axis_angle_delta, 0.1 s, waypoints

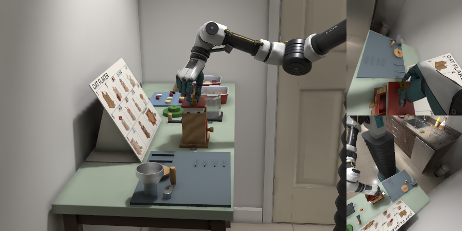R 496 -465 170, 0 0 -100, 71 71 0, 10, tips 15 29 125, 15 64 126, 7 44 74, -10 40 66, -21 39 59. Base. Camera 727 987 609, -10 -94 -32, -99 12 -4

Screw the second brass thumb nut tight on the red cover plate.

position: 0.0 0.0 0.0; rotation: -0.02 -0.02 -1.00 11.3; gripper: 0.0; thumb: 0.1 1.3 -0.3; index: 0.2 -1.1 -0.3; middle: 0.0 0.0 -0.4; ring: 0.0 0.0 -0.5; little: 0.0 0.0 -0.3
base: 0.0 -0.1 0.0
